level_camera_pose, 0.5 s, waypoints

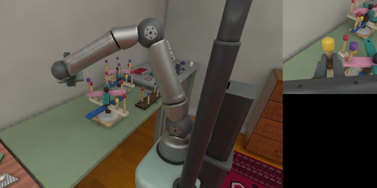R -345 314 743, -21 52 83, 96 -4 27, 12. Base. Camera 618, 2 46 89, 100 -4 0
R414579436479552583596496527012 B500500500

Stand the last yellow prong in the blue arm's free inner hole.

R436606438479518596598499521000
